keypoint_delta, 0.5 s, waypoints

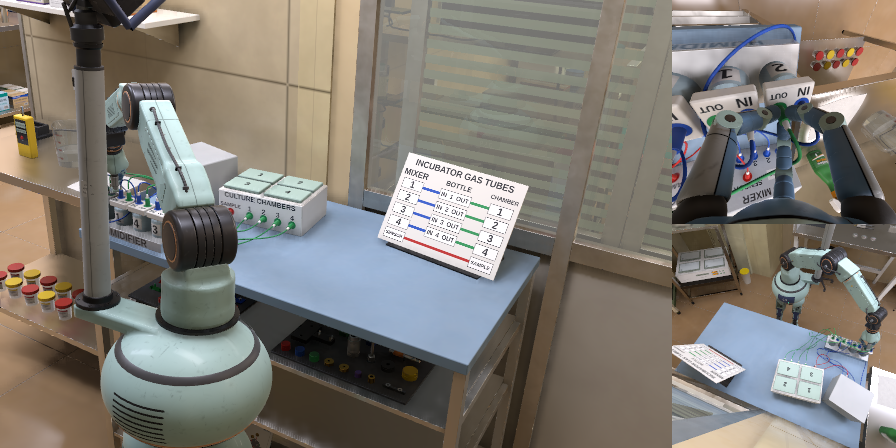R -612 773 1859, -19 92 33, -46 -38 80, 8, tips 0 -13 144, 9 5 145, -10 6 146. Base. Camera 897, 2 42 91, 100 -5 0

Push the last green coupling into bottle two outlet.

R500499500505504492495496508t500493502i507505501m494503500 B500500500
